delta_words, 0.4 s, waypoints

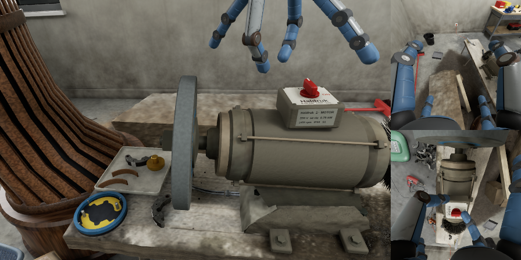R 138 128 448, 7 100 -1, 71 -4 70, 47, tips 0 -34 179, 146 0 157, 0 33 179, -146 0 157. L 16 -214 1187, 80 50 -34, 10 -66 -74, 195, tips 0 110 179, 110 0 179, 0 -110 179, -110 0 179. Base. Camera 511, -3 52 85, 100 5 0

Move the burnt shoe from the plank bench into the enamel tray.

R left 143 up 24 away 13 cw 3 tipright 4 open 13t500494500i500500500m500508500r500500500 L right 1 tipaway 0 B500500500
